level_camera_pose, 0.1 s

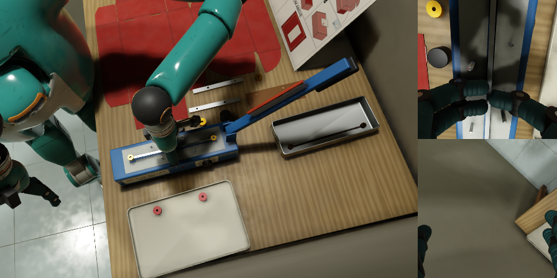R -360 544 50, -23 88 -42, 52 48 71, 126, tips 0 -75 146, 12 74 147, -12 74 147. L -126 748 253, 0 100 -1, 24 -1 -97, 0, tips 0 10 130, 12 -6 131, -12 -6 130. Base. Camera 829, -4 94 34, 100 5 0
R410636263477588458552548571126t500500500i500500500m500500500 L468687313500600499524499403000t500500500i500500500m500500500 B500500500

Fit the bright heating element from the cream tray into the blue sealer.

R410636262 L468688313500600499524499403000t500497498i500502499m500503498
